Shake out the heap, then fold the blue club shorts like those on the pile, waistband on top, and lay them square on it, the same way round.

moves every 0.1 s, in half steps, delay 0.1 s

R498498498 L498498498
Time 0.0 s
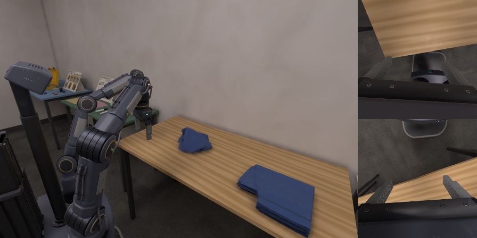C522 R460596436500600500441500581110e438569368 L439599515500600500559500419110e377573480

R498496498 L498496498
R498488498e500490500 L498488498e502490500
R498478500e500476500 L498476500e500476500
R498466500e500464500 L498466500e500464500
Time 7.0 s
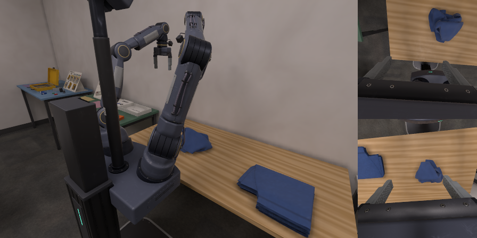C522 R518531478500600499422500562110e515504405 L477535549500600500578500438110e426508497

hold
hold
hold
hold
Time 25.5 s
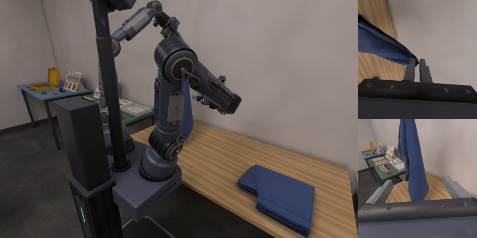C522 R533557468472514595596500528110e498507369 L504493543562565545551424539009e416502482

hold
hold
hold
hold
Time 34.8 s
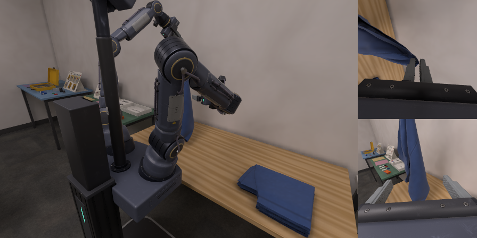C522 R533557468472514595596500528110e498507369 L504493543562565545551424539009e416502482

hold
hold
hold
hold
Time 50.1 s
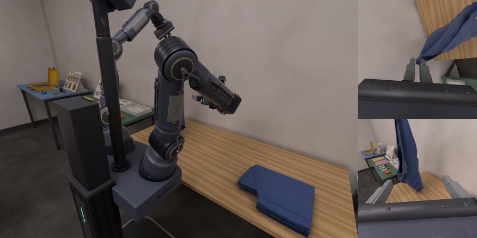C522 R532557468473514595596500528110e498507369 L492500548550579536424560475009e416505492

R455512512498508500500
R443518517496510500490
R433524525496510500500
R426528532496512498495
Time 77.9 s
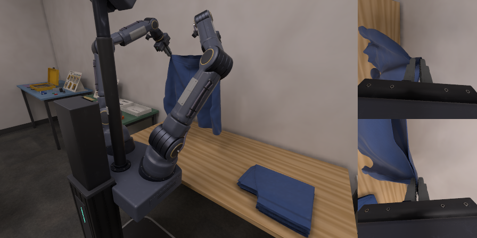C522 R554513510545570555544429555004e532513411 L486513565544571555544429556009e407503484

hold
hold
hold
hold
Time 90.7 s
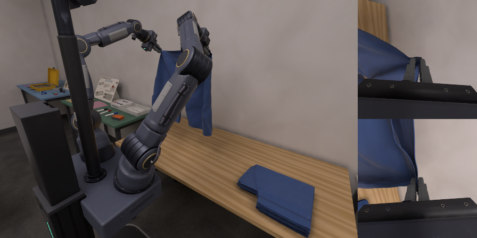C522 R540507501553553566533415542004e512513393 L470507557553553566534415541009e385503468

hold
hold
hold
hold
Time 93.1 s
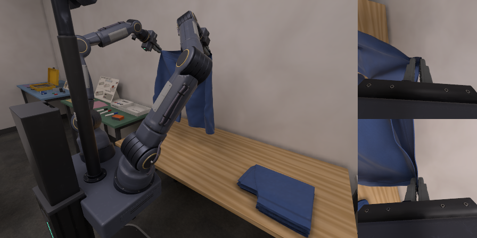C522 R540507501553553566533415542004e512513393 L470507557553553566534415541009e385503468

hold
hold
hold
hold
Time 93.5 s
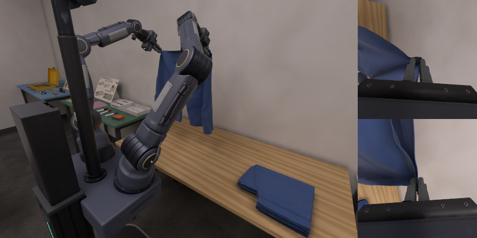C522 R540507501553553566533415542004e512513393 L470507557553553566534415541009e385503468

hold
hold
hold
hold
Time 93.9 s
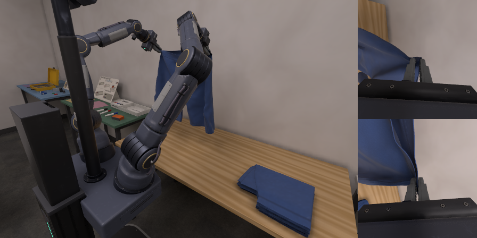C522 R540507501553553566533415542004e512513393 L470507557553553566534415541009e385503468

hold
hold
hold
hold
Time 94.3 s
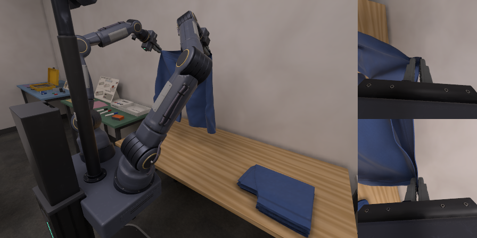C522 R540507501553553566533415542004e512513393 L470507557553553566534415541009e385503468

hold
hold
hold
hold
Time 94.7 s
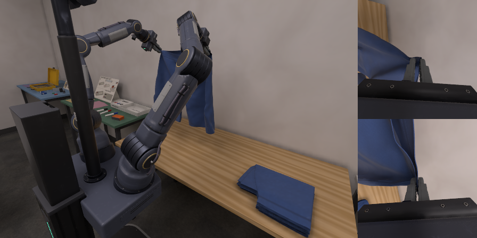C522 R540507501553553566533415542004e512513393 L470507557553553566534415541009e385503468

hold
hold
hold
hold
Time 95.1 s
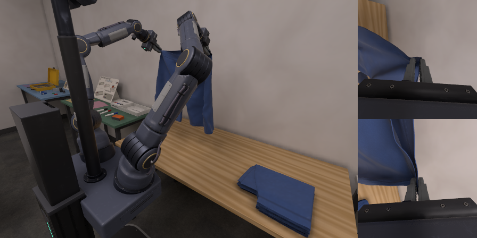C522 R540507501553553566533415542004e512513393 L470507557553553566534415541009e385503468

hold
hold
hold
hold
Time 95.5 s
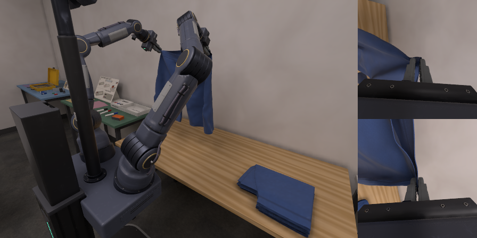C522 R540507501553553566533415542004e512513393 L470507557553553566534415541009e385503468

hold
hold
hold
hold
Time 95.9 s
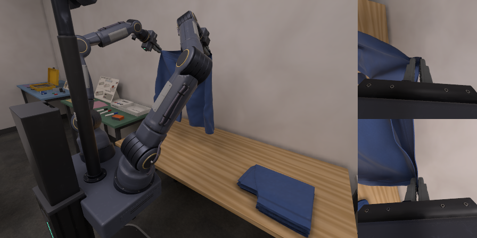C522 R540507501553553566533415542004e512513393 L470507557553553566534415541009e385503468

hold
hold
hold
hold
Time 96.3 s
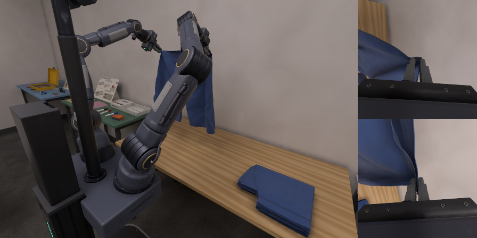C522 R540507501553553566533415542004e512513393 L470507557553553566534415541009e385503468

hold
hold
hold
hold
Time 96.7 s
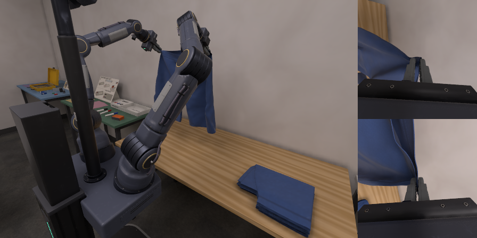C522 R540507501553553566533415542004e512513393 L470507557553553566534415541009e385503468

hold
hold
hold
hold
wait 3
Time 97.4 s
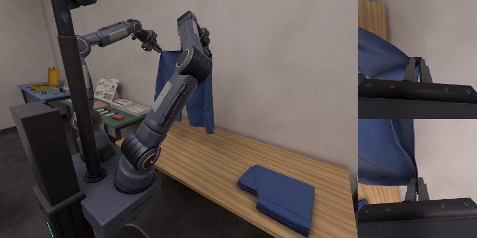C522 R540507501553553566533415542004e512513393 L470507557553553566534415541009e385503468

hold
hold
hold
hold
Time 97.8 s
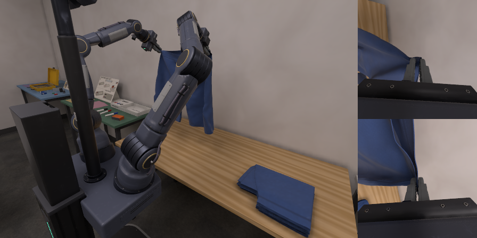C522 R540507501553553566533415542004e512513393 L470507557553553566534415541009e385503468

hold
hold
R508502506504500498500 L506502508502498498500
R517510519504500496500 L517510521504498496500
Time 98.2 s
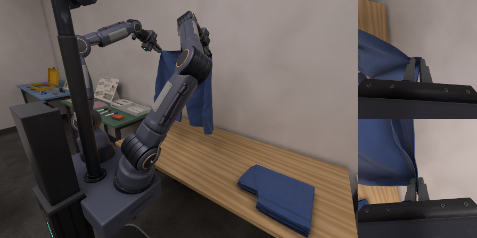C522 R540507502553553567533415541004e512513393 L471507557553553566533415541009e385503468

R530520534506500494500 L528520535506500496500
R538526546508500494500 L538526546508500494500
R549532556510502492500 L547532558510500492500
R557536567510500490500 L555538567510500490500
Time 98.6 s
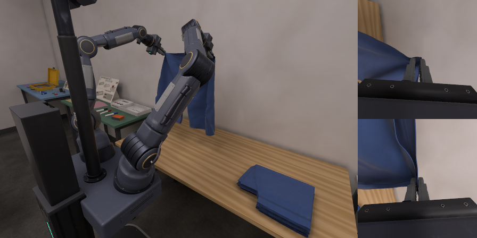C522 R548513511555547569530412536004e516517399 L479513567555547569530412536009e394504471

R563542573513500489500 L561542573513500489500
R563542571512500491500 L561540573513500489500
R561540571512500491500 L561540573512500491500
R561540573513500489500 L559540573512500491500
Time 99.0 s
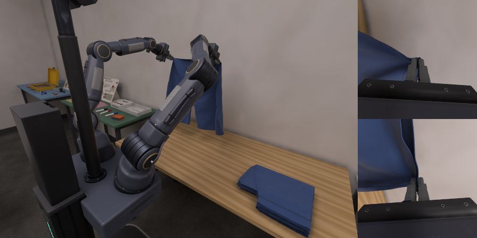C522 R562523527558538572524407530004e521524410 L492522583558538572524407529003e407509481

R561540573515500489500 L559542573515500489500
R561540571515500489500 L559540573515500489500
R561540571513500489500 L561540573513500489500
R559538571512500491500 L559538571512500491500
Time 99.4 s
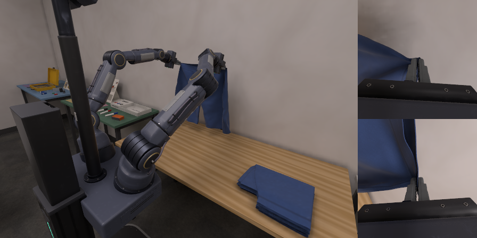C522 R575532543560527575517404521004e524535424 L505532599560527575517404521003e420521493

R551532561512500491500 L551534561512500491500
R542526550510500490500 L544528550510500490500
R532518536508500492500 L530518538508500492500
R521512523 L519514523
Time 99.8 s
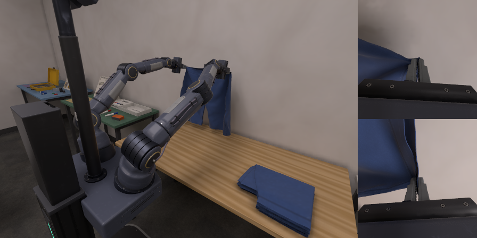C522 R585539555561519577511402515004e522547438 L515539611562519576512402515004e430537504

R506512504 L504512504
R491518488 L493518488500500500500
R481528473500502502500 L483526475498500502500
R476538467496500504500 L478538467
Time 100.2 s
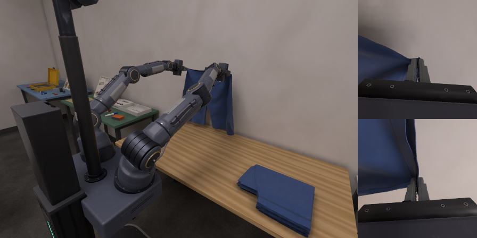C522 R584543554562518577511402514004e524547435 L515543610562519576512402515003e429535503

R472554461494500504500 L470552462496500504500
R468560456494500504500 L464560456494500506500
R462564452494500506500 L462562454494500506500
R460564452494500506500 L460562452494500506500
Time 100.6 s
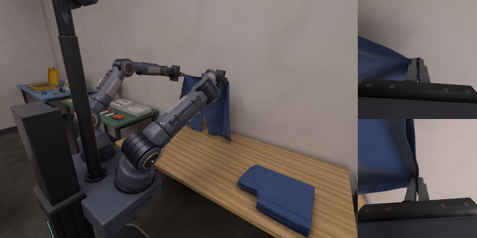C522 R578555546561524576514403519004e528540424 L508555602561524576515403518003e423525497

R462564450494500506500e516488459 L460562452494500506500
R462562452496500506500 L462560454494500504500
R462562452496500506500 L462562452494500504500
R460560452494500504500 L460560452494500504500
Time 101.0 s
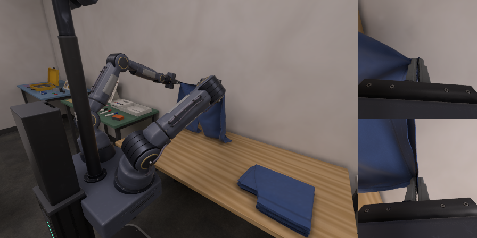C522 R570569536560529575518404522004e531537415 L500569592560529574518404522003e419520492

R460560450494502504500 L460562452494498506500
R460560450494502506500 L460562452494498506500
R460564452492500506500 L462562450494500506500e497490486
R462562452492500506500 L458560454492500506500e496492490
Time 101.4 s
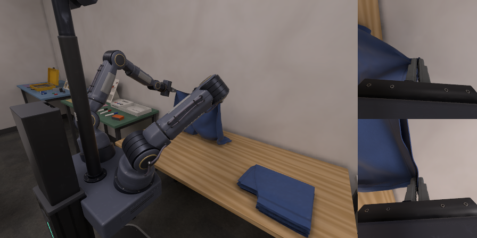C522 R562582526559534573521406527004e532536409 L492582582559534573522406527003e417516489

R460562452492500508500 L460562452492500508500e496494492
R462562452490500508500 L460562452492500508500e496496496
R462564452490500508500 L460564450490500508500
R462562452490500508500e511510488 L462562452490500508500
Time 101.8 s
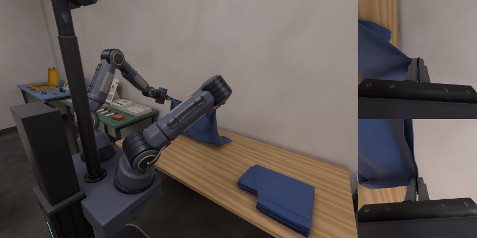C522 R554596516557542571526409533004e533536405 L484595572557542571526409533003e415515487

R460562450490500508500 L462562452490500508500
R460562450490502510500 L460562452490500510500
R460562452490502510500 L460560452490500510500
R460564450490500510500 L458564450490500510500
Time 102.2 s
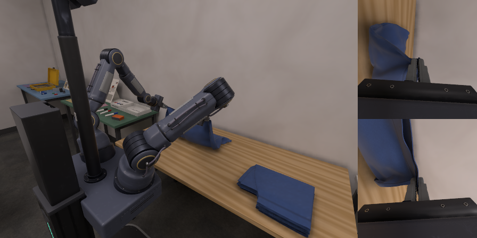C522 R546609506554551567532414539004e535537404 L476609562554551567532414539003e415515487

R460562452490500510500 L460562450490500508500
R460562452488500509500 L460562452488500509500
R458562450488500509500e512518503 L460562452488500509500
R458562448488500509500e514522503 L458562450488500509500
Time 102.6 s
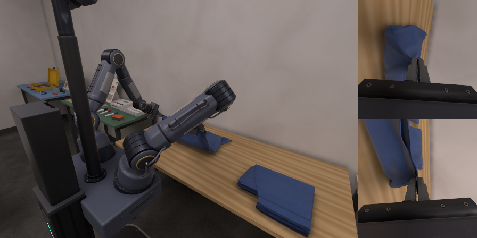C522 R538622496550559563537419546004e537540403 L468622552550560563538420546003e416516490

R458562448488500509500e514524505 L456562448488500509500
R458560448488500509500e512522507 L456560448487500511500e522514509
R457560446485500511500e510520506 L457558446485500511500
R457556446483500513500e508516506 L459556446483500513500
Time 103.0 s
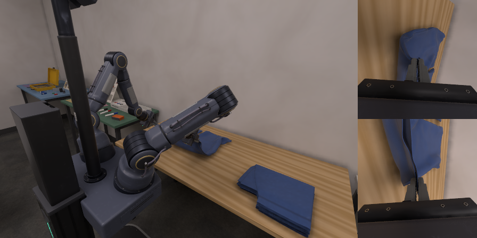C522 R529635485546568557543427553004e540545404 L459635541546569557543427553003e419519492

R453558444481500515500e508518508 L455558444481500515500
R453554444481500515500e508520508 L453556444481500515500
R453554442481500515500 L451554442481498515500
R453550440481500513500 L453550442483500513500
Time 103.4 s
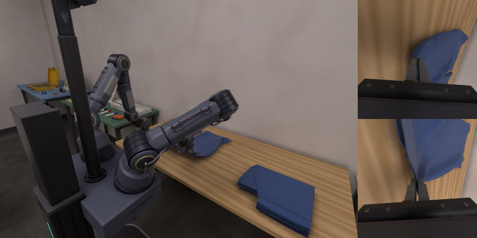C522 R520647473538580547550440562004e541549406 L450647530537580547550440562003e422522494

R451550438481500513500 L451548438483500513500
R451546440481502515500 L449546439483500513500
R456538448485502513500e510526508 L457538446483500513500
R464530454488500509500e510524504 L464530456485500511500
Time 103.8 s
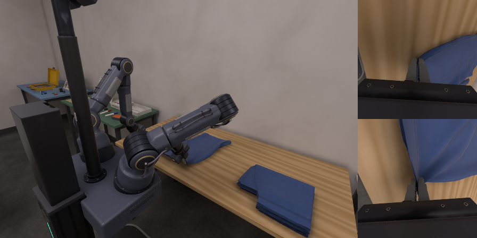C522 R510657461530588537555453569004e543554409 L440657517530588537555453569003e424527498

R472524463490500508500 L472522465490500510500
R479514475492500506500 L479514475494500506500
R487506487496500504500 L487508485
R494502494
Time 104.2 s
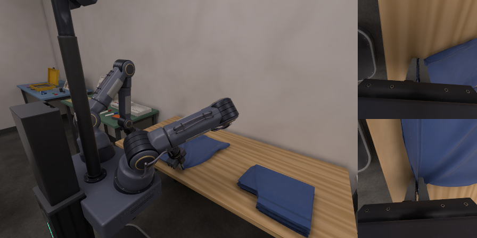C522 R506660456526591532557459571004e544557410 L436660512526591532557459571004e426529500

hold
R498500498498500502490
hold
R500500500500500500500
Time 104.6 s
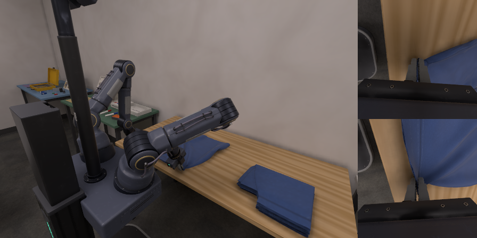C522 R506660456525592531557460571004e543556409 L436660512526591532557459571004e426529500

hold
R498500498
hold
L498498498
L490500492
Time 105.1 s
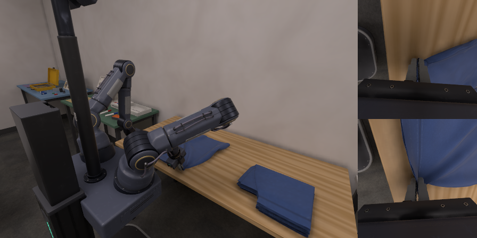C522 R506660456525591532557459571003e544557409 L436660512526591532557459571004e426529500

L481500485e502506506
L475502483e502508508
L475504485498500500510e498508510
L484502491e498504506
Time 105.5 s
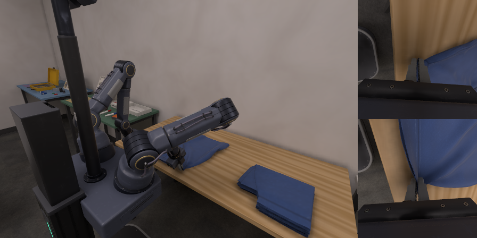C522 R506660456525591532557459571003e544557409 L432661509526591532557459571004e426530501

L492498496500500500520e498500502
Le500498500
L498496498500500500512
L498494498
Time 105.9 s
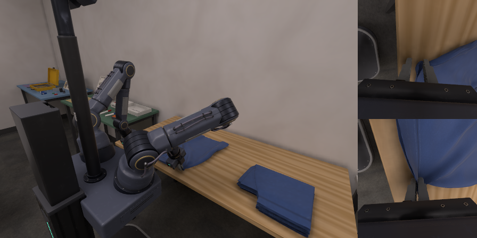C522 R505660456525591532557459571003e544557409 L431661509526591532557459571028e425530501

L498494496
L496490496
L496486496
hold
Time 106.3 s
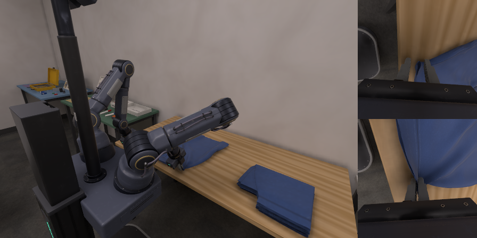C522 R505660456525591532557459571003e544557409 L430659508526591532557459571028e423528500

hold
hold
hold
L496484500500504504500
L494466502500508506503
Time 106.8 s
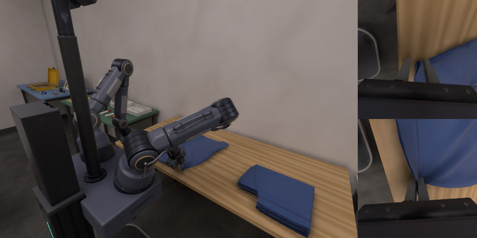C522 R506660456525591532557459571003e544557409 L430658508525592531558460571028e423526499

L492444506500514508500
L492432508500520510505
L498416510499526514500
L504406506499530514500
